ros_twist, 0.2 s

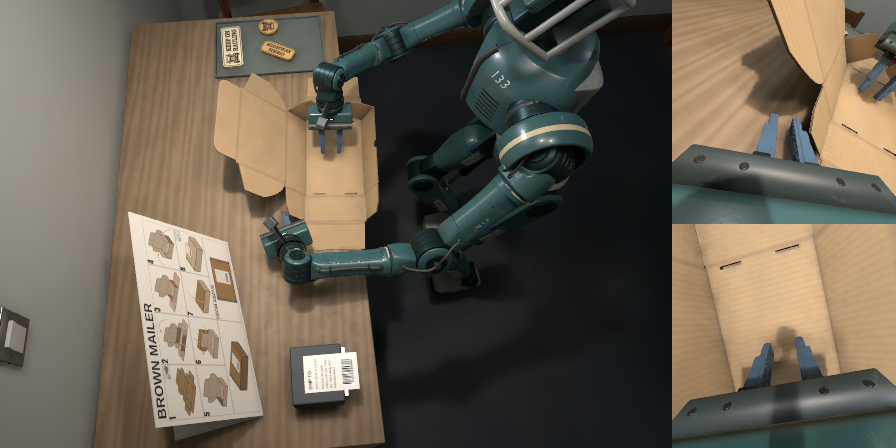R 474 -2 878, 2 37 -93, 100 -6 0, 31. L 620 196 885, 22 -83 -52, -95 -29 6, 18. Base. Camera 517 761 2083, -3 -41 -91, -100 8 0

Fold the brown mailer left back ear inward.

right_twist: {linear: {x: -0.002, y: -0.003, z: -0.007}, angular: {x: 0.00, y: 0.00, z: 0.00}}
right_gripper: {position: 0.032}
left_twist: {linear: {x: 0.000, y: -0.022, z: -0.007}, angular: {x: 0.00, y: 0.00, z: 0.00}}
left_gripper: {position: 0.018}
cmd_vel: {linear: {x: 0.000, y: 0.000}, angular: {z: 0.00}}
